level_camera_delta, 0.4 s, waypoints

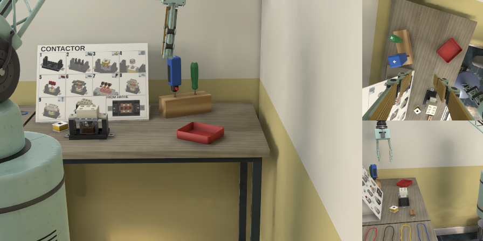R -54 366 1911, -12 99 -5, 10 -4 -99, 72. Base. Camera 637, -1 31 95, 100 2 0

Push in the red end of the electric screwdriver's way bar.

R515496605503466506500 B500500500
